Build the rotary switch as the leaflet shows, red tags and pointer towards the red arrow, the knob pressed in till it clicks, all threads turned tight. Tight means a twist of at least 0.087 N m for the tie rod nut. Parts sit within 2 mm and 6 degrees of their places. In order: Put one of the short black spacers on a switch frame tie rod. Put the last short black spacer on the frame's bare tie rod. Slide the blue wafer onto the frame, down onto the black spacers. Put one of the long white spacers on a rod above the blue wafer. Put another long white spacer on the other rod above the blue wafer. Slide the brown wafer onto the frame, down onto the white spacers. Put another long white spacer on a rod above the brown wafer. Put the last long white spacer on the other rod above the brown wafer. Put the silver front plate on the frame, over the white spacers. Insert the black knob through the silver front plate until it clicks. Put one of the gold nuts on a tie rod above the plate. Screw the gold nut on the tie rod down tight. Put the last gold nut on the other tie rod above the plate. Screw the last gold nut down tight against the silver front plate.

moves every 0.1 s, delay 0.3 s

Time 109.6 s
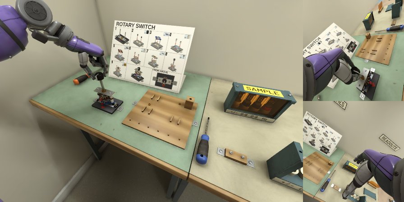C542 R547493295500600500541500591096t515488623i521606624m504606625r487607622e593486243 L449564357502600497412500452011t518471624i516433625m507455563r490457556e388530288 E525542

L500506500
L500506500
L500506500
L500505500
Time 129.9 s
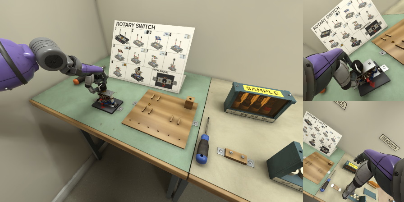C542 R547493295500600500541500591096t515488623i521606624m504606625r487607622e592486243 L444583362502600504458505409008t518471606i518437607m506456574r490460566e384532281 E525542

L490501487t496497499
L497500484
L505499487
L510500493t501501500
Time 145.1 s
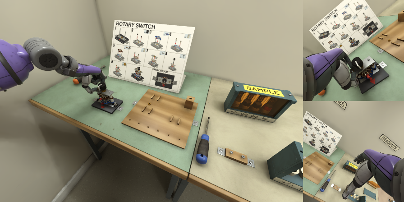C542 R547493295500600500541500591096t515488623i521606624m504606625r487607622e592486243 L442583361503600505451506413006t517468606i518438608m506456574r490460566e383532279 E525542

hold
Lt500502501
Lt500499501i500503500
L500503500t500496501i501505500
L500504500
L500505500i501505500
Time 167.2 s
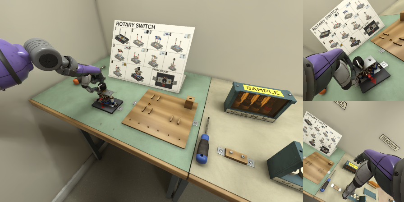C542 R547493295500600500541500591096t515488623i521606624m504606625r487607622e592486243 L442583362503600505454505412000t518465606i519444608m506456567r490459560e383530280 E525542

L500504501500511500500t502478486i505520485m500500499
L500504501500507500500
L500504501500505500500
L500504501500505500500t502477485i505521484r500500499
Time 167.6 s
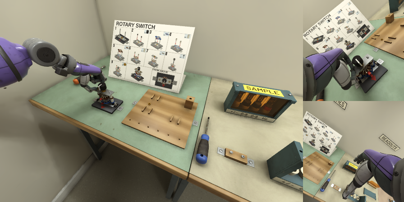C542 R547493295500600500541500591096t515488623i521606624m504606625r487607622e592486243 L442583362503600503436505423000t518465606i519444608m506456566r490458559e384531281 E525542

L500504501500505500500
L500504501500506500500t502476484i505522483
L500504501500508500500
L500504501500511500500t503475483i506523482m500500499
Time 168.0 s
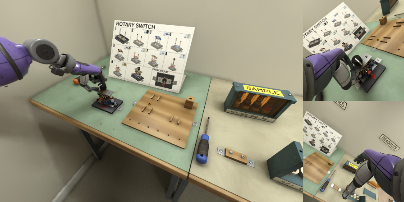C542 R547493295500600500541500591096t515488623i521606624m504606625r487607622e592486243 L442583362503600503430505429000t518465606i519444608m506456566r490458559e384531281 E525542

L500504501500510500500
L500504501500507500500t503474481i506524480r500500499
L500504501500505500500
L500504501500505500500
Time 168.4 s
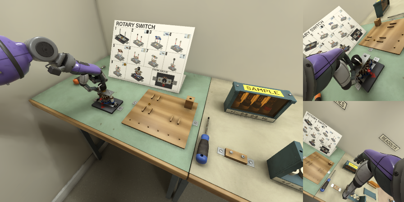C542 R547493295500600500541500591096t515488623i521606624m504606625r487607622e592486243 L442583362504600503423505437000t518465606i519444608m506456565r490458558e385532283 E525542

L500504501500505500500t503473480i506525479
L500504501500505500500
Lt503472479i507526478m500499499
hold
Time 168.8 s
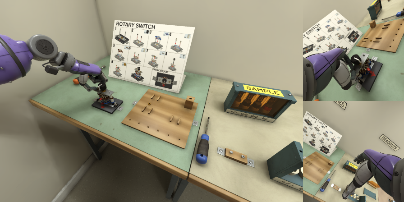C542 R547493295500600500541500591096t515488623i521606624m504606625r487607622e592486243 L442583362504600502418505443000t518465606i519444608m506456565r490458557e385532284 E525542

Lt503472478i507526476r500499499
hold
L500500501500500500500t503471477i507527475m500500499
hold
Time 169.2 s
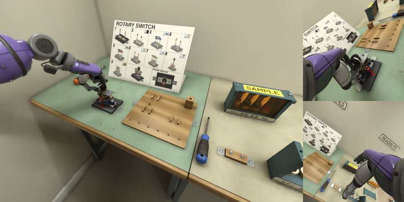C542 R547493295500600500541500591096t515488623i521606624m504606625r487607622e592486243 L442583362504600502416504446000t518464606i519444608m506455564r490457556e386532284 E525542

hold
Lt503471476i507528474
L500500500500500500500
hold
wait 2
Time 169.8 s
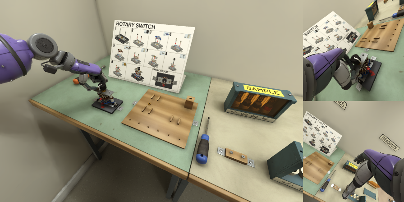C542 R547493295500600500541500591096t515488623i521606624m504606625r487607622e592486243 L442583361504600502416504446000t518464606i519444608m507455563r490457556e386532284 E525542

Lt503471477i507527475
Lt501485491i503515490
Lt500501500i500501500
Li500499500
Lt500502500i500498500
Lt500502500i500497500
Lt500504500i499496500
Lt500504500i499495500m500501505r500502504
Lm500502507r500503506
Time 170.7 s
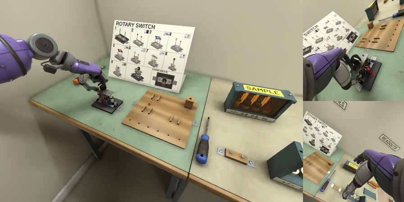C542 R547493295500600500541500591096t515488623i521606624m504606625r487607622e592486243 L442583361504600502416504446002t518466606i519443608m507455563r490457556e386532284 E525542

Lt500501500m500502507r500503507
Lt499500500m500500506r500501506
L499499500t499499500i500500499m500500505
L498497500500501500500m500500502
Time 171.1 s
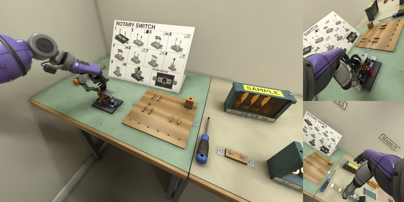C542 R547493295500600500541500591096t515488623i521606624m504606625r487607622e592486243 L442583361504600502416504446007t518469606i518438608m507456567r490459559e386532284 E525542

L498496500m500500502r500500501
Lr500500501
hold
hold
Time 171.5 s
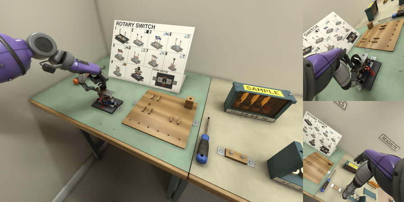C542 R547493295500600500541500591096t515488623i521606624m504606625r487607622e592486243 L442582361504600502415504447006t517469606i518437607m507457573r490460565e386532284 E525542

L501500500501494499500
L501500500501487499500
L500501499500477500500
L499501499500468500500
L500501499500463500500
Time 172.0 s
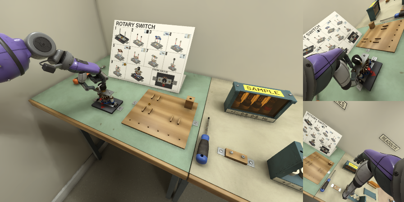C542 R547493295500600500541500591096t515488623i521606624m504606625r487607622e592486243 L442582361504600503419505442006t517469606i518437607m507457574r490460566e385532283 E525542

L501500499500461499500
L501500500501460499500
L501501501501459500500
L501501501501463500500
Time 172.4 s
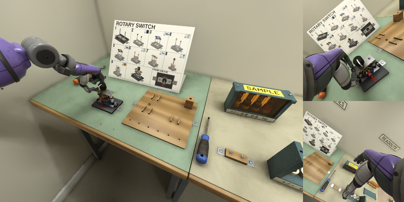C542 R547493295500600500541500591096t515488623i521606624m504606625r487607622e592486243 L441583361502600504447504416006t517469606i518437607m507457574r490460566e383530279 E525542

L500500501501469500500
L499501500500479500500
L500503500500488500500
L500503500500495500500
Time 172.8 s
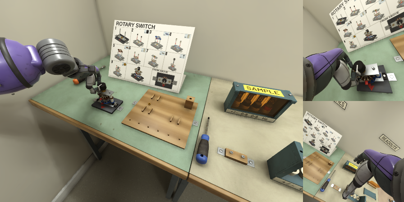C542 R547493295500600500541500591096t515488623i521606624m504606625r487607622e592486243 L442583361500600506499506400006t517469606i518437607m507457574r490460566e385532283 E525542

hold
hold
L500503500t500498501i500502501
L500504500t500496501i500504501
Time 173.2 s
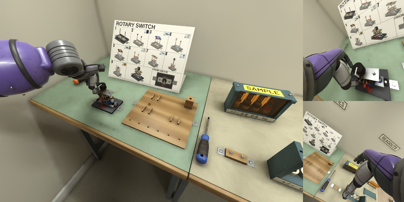C542 R547493295500600500541500591096t515488623i521606624m504606625r487607622e592486243 L442583361499600506520506402006t517468606i518437607m507457574r490460566e387534286 E525542

Li501505500
L500505501499500500500i501505500
Lt501500501i501505500
Lt500503501i500505500
Lt501499499i500503498
Lt501498499m500500499r500500499
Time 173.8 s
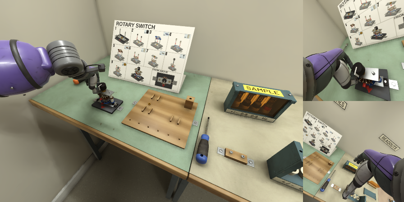C542 R547493295500600500541500591096t515488623i521606624m504606625r487607622e592486243 L442583361500600506520506402000t517465606i519443608m507457574r490460566e387534287 E525542

L500504499t501495498i500503498m500500498r500500498
Lt501495499i501505499r500500497
Li501506498m500500498
hold
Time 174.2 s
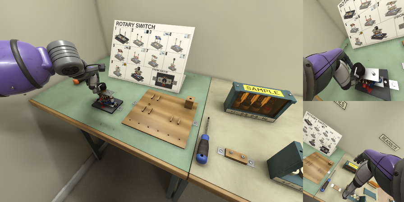C542 R547493295500600500541500591096t515488623i521606624m504606625r487607622e592486243 L442584361500600506520506402000t517465605i519444607m507457574r490460566e387534287 E525542

Lt501494498i501507497m500500498
Lt501493497r500499499
Lt502492497i502508496
hold
Lt502491496i502509495m500500499
hold
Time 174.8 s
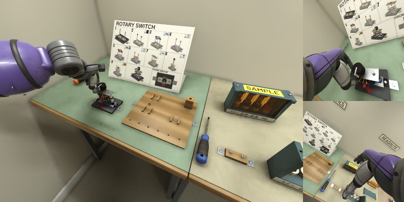C542 R547493295500600500541500591096t515488623i521606624m504606625r487607622e592486243 L442583361500600506520506402000t517465605i519444608m507457570r490459563e387534287 E525542

Lt501490495i501510494r500500499
hold
L501504500500505500500t501488495i499511494m500500499
L500504500500510500500
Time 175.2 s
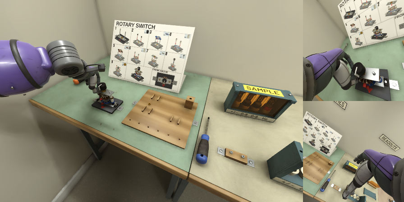C542 R547493295500600500541500591096t515488623i521606624m504606625r487607622e592486243 L442583361500600506520506402000t518465605i521444608m507457570r490459562e387534287 E525542

L499503501500513501500t503488495
L498503502500514501500
L498503502500514500500t503487493i496508495r500500499
L497503504500513500500t503486493i498506498
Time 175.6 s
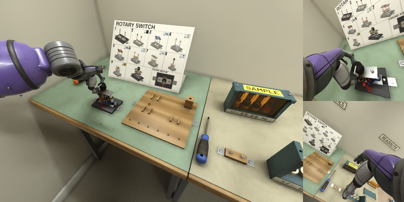C542 R547493295500600500541500591096t515488623i521606624m504606625r487607622e592486243 L442584361500600506514506401000t516463605i525449606m507457569r490459561e386533285 E525542

L497503504499513500500i499507497m500499499
L496503504499513500500t504484492i501510495
L495504504500513500500t504482491i502512493
L494504504500513501500t504481490i503513492r500500499
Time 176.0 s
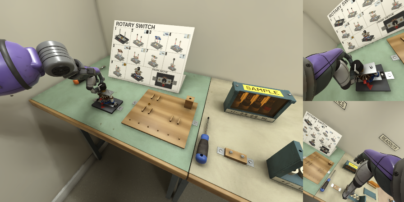C542 R547493295500600500541500591096t515488623i521606624m504606625r487607622e592486243 L443584361501600506492506401000t516462605i521452605m507457569r490459560e384531283 E525542

L494504504500513501500t504480489i503513490
L494504504500512500500i503514489m500500499
L494504504500512500500t504479488
L494504505500513500500t504479487i504515488
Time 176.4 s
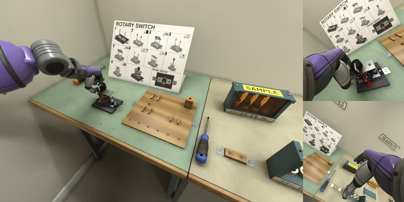C542 R547493295500600500541500591096t515488623i521606624m504606625r487607622e592486243 L443583361502600506473506404000t517462606i520452606m507456568r490459560e383530281 E525542

L494504505500513501500t504478487
L494504505500512501500i504516487r500499499
L494504505500512500500t504477486
L495504506500513500500i504517486m500500499
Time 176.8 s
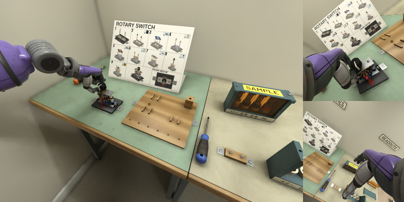C542 R547493295500600500541500591096t515488623i521606624m504606625r487607622e592486243 L443583361503600506456506410000t517462606i520452606m507456567r490459559e383529280 E525542

L495504506500513500500t503477485i504517485
L495504506500513500500t503476484
L495504506500513500500i504518484
L495504506500513500500t504475483
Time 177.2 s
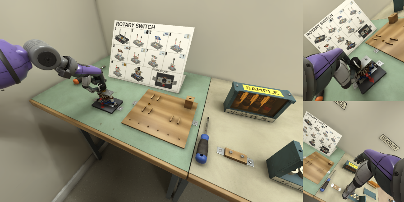C542 R547493295500600500541500591096t515488623i521606624m504606625r487607622e592486243 L443583361504600505440506420000t518461606i520452607m507456566r490458559e383530280 E525542

L495504506500513500500i505519483r500500499
L495504507500513500500t504475482i505520482m500500499
L495504507500513501500t504474482
L496504507501512500500t504474481i505520481
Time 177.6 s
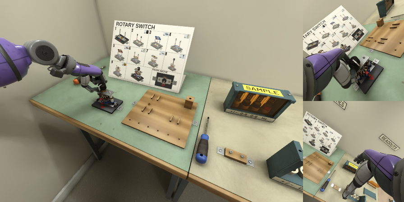C542 R547493295500600500541500591096t515488623i521606624m504606625r487607622e592486243 L443583360505600504427506432000t518461606i520452607m507456566r490458559e384530281 E525542

L499502502500499500500i505520482
Lt503475482i505519483
Lt502477485i504517486
Lt502482489i503513490
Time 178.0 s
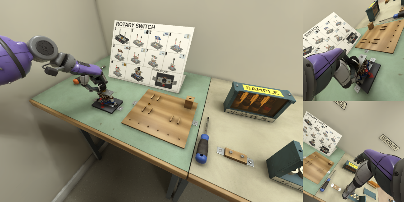C542 R547493295500600500541500591096t515488623i521606624m504606625r487607622e592486243 L443583361505600503417506445000t519460606i520452607m507456565r490458558e385532284 E525542

Lt502484490i503512491m500500501r500500501
L500501501500500500500m500500502
Lt502482488i503514489
Lt502480487i504515488
hold
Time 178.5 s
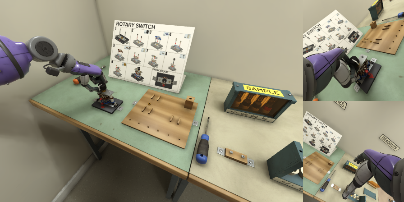C542 R547493295500600500541500591096t515488623i521606624m504606625r487607622e592486243 L443583360505600503420505440000t519459606i520451607m507456565r490458558e385531282 E525542

L500500500500500500500
Lt502481487
Lt502482487i504515488
Li504514487
Lt502482486
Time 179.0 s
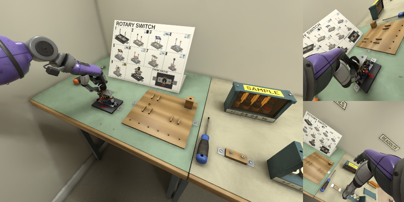C542 R547493295500600500541500591096t515488623i521606624m504606625r487607622e592486243 L443583360504600502421505439000t519459606i519451607m507456567r490458559e385531282 E525542

Lt502485487i504512488r500500501
Lt501495493i502502495m499500502r500501503
Lt499509500i499489500m499501505r500502506
Lt498515501i498483502m499501506r500502506
Li497481504m500500505
Lm500500503r500500502
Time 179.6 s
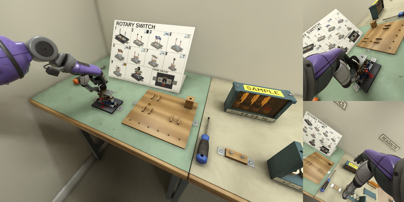C542 R547493295500600500541500591096t515488623i521606624m504606625r487607622e592486243 L443583360504600502421504439000t520459604i521449605m506456568r490459560e385531282 E525542

L499500502t500502500i499498500
L497501505500501500500t500499500i500503500
L495500506501501499500t500498500i500504500
L494499504t500498500i500503500
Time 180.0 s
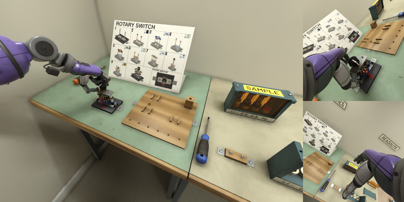C542 R547493295500600500541500591096t515488623i521606624m504606625r487607622e592486243 L444583360504600502420505440014t517473606i518431608m506457574r490460566e385531282 E525542

L495498501t500498500
Lt501492497i502509495m500500499r500500499
Lt500501500i500501499m500500501r500500501
Lt500499500i500503499m500499500r500499500
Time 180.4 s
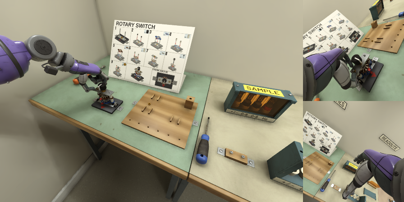C542 R547493295500600500541500591096t515488623i521606624m504606625r487607622e592486243 L442583362505600503420506440010t517471606i518435608m506457574r490460566e385531282 E525542

Lt501492497i501508497m500500498r500500498
L500500500500498501500t501500500i500501500m500499500r500500499
L500500500500493501500t500501501i499497502m500500501r500501501
L500501500500484500500
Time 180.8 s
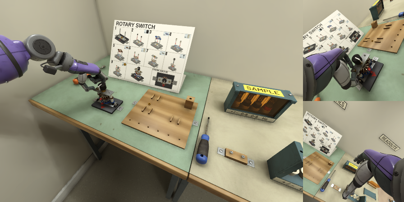C542 R547493295500600500541500591096t515488623i521606624m504606625r487607622e592486243 L441583362505600503420506440006t517469605i518438607m506457574r490460566e385531282 E525542

L500501499500474500500r500500501
L500501498500466500500t500501501i500499500
L501500499500463500500
L501500500500461500500
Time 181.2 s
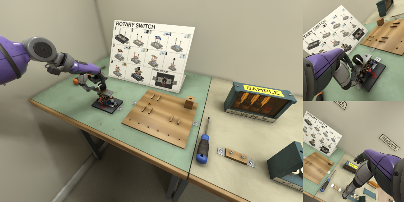C542 R547493295500600500541500591096t515488623i521606624m504606625r487607622e592486243 L441583362504600504430505429006t518468606i518438608m506456574r490460566e384530281 E525542

L501500500500461500500
L501499501501463500500
L501499501501466500500
L500500500500474500500
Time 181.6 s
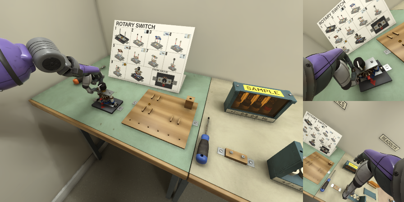C542 R547493295500600500541500591096t515488623i521606624m504606625r487607622e592486243 L441583361501600505475505403006t518468607i518437608m506456574r490460566e383529280 E525542

L500503500500484500500
L500503500500492500500
hold
hold
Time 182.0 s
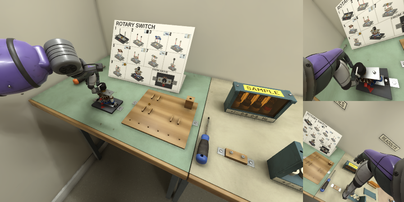C542 R547493295500600500541500591096t515488623i521606624m504606625r487607622e592486243 L441583361499600505515505401006t518468607i518437608m506456574r490460566e387534286 E525542

L500504500t500498500i500502500
L500505500499500500500t500495500i500505500
hold
Lt500497501i500505500
Lt501497498i501505497m500500499
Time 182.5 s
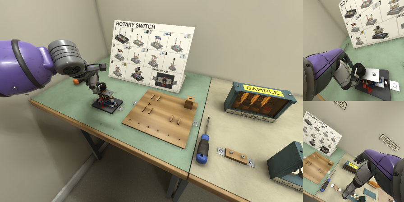C542 R547493295500600500541500591096t515488623i521606624m504606625r487607622e592486243 L441583361499600506522506403005t517467606i518438608m506456574r490460566e388535287 E525542

Lt502484491i503516490m500500497r500500498
Lt504474482i506523481r500500497
Lt505472480i506524480m500500497
Lt504471479i505526479m500500497r500500497
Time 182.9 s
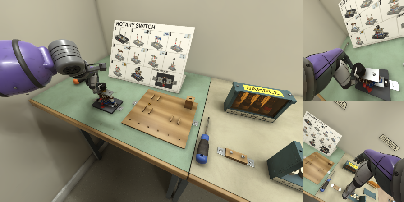C542 R547493295500600500541500591096t515488623i521606624m504606625r487607622e592486243 L441584361499600505523505403000t517465605i519443607m506456574r490460566e388535288 E525542

Lm500500497r500500497
Lm500500497
Li506527477m500500497r500500497
hold
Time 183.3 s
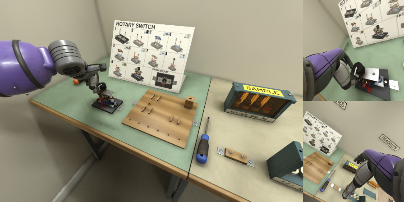C542 R547493295500600500541500591096t515488623i521606624m504606625r487607622e592486243 L441584361499600505523505403000t517464605i519443607m506456570r490460563e388535288 E525542

Lt505472477m500500497r500499497
hold
Lm500500497r500499498
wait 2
Li506527477m500499499r500499499
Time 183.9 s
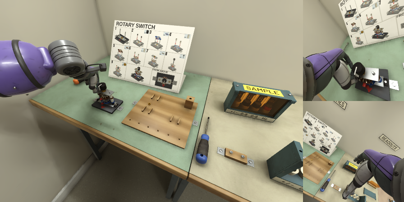C542 R547493295500600500541500591096t515488623i521606624m504606625r487607622e592486243 L441583361499600505523505403000t517463605i519442607m506456565r490459558e388535288 E525542

hold
L500504502500505500500
L500504502500510500500
L500504503499513500500
L500504503499513501500
L500504503499513500500
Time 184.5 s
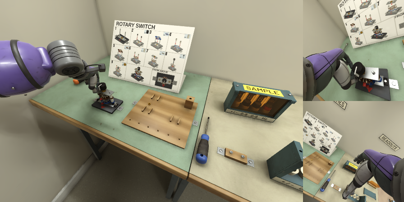C542 R547493295500600500541500591096t515488623i521606624m504606625r487607622e592486243 L441583361499600506521506402000t518463605i519442607m506455563r490458556e387535287 E525542

L500504503500513500500
L500504503500514500500
L501504503500513500500
L501504503499513500500
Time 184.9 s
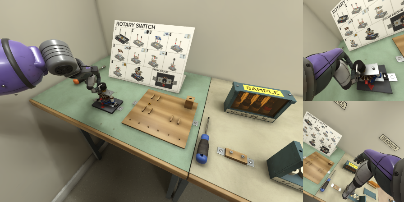C542 R547493295500600500541500591096t515488623i521606624m504606625r487607622e592486243 L441583361499600505503505400000t519463605i519442607m506455563r490458556e386532284 E525542

L501504503499513500500
L501504503500514500500
L501504503500513500500
L501504503500510500500
